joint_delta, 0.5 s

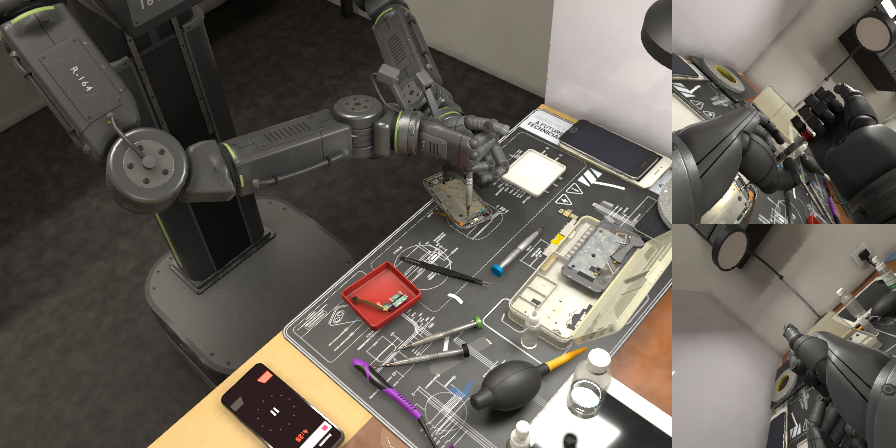R joints 50 8 -88 82 132 48 12, 557 171 164, 40 92 0, 92 -40 0, 0, tips 46 84 65, 19 39 48, 5 38 45, -11 35 39, -24 40 56. L joints 6 31 -35 94 79 13 41, 544 114 88, 51 -86 0, -86 -51 0, 12, tips 14 -22 91, 14 -57 92, 5 -36 62, -8 -34 55, -18 -33 49. Torso joints 703. Base. Camera 937 -415 763, -53 39 -75, 69 72 -11

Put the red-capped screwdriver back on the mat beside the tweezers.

R499499500498499500502500t500500500i500501499m500502499r500501499l500501500 L408324614532691588123500t500500500i501500500m500500500r500501501l501501501 B500500500
